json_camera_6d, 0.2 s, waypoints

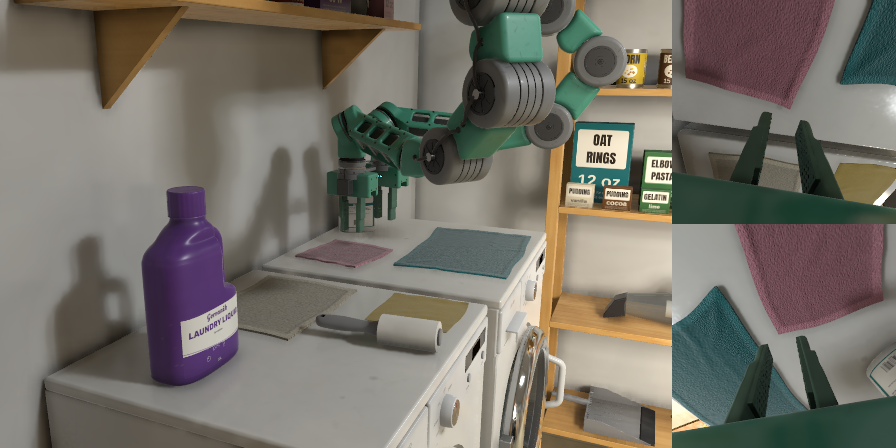R 123 -12 1632, 1 97 24, -77 -14 62, 30. L 38 17 1514, 1 97 23, 86 11 -50, 30. Base. Camera 471, -1 -97 -24
{"right": {"position": [0.123, -0.012, 1.632], "rotation": [-0.634, 0.188, -0.750, -0.774, -0.142, 0.618], "gripper": 0.030}, "left": {"position": [0.038, 0.017, 1.514], "rotation": [0.508, -0.205, 0.837, 0.861, 0.110, -0.496], "gripper": 0.030}, "base": [0.000, 0.000, 0.000]}

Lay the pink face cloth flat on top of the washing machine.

{"right": {"position": [0.120, -0.006, 1.637], "rotation": [-0.586, 0.198, -0.786, -0.810, -0.142, 0.569], "gripper": 0.030}, "left": {"position": [0.037, 0.024, 1.523], "rotation": [0.581, -0.201, 0.789, 0.814, 0.133, -0.566], "gripper": 0.030}, "base": [0.000, 0.000, 0.000]}
